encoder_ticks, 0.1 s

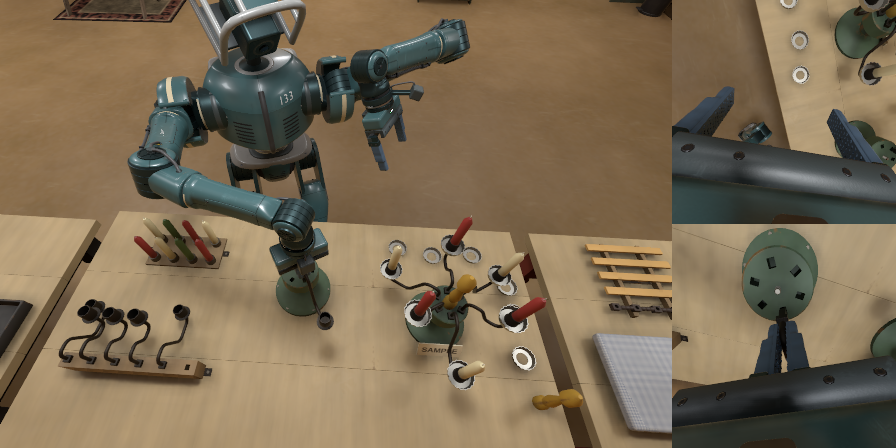R joints 106 4 -100 62 -72 90 -135, 535 5 191, 0 0 -100, -19 98 0, 8. L joints 152 61 -114 132 -72 104 109, 328 287 311, 30 30 -91, 72 -69 1, 110. Torso joints 338. Base. Camera 851 -12 846, -54 16 -83, 27 96 1
3249,2098,911,2749,1225,3069,511,8,3780,2743,752,3549,1230,3234,3286,110,338,0,0,2048

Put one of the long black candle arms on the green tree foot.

3240,2101,908,2754,1218,3055,508,0,3780,2743,752,3549,1230,3234,3286,110,338,0,0,2048
